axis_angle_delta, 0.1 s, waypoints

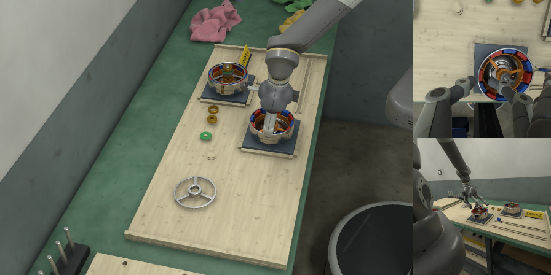R 426 340 111, 13 -2 -99, 39 -92 7, 24, tips 0 -24 176, 30 123 158, 0 23 178, -30 123 158. Camera -224 1376 1174, 49 -56 -67, -78 -62 -6

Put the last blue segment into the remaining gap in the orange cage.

position: 0.7 -0.8 2.9; rotation: -0.26 -0.43 0.86 0.1; gripper: 2.4; thumb: 0.0 -0.1 -0.1; index: 0.0 0.2 -0.1; middle: 0.0 0.0 0.0; ring: 0.0 0.2 -0.1
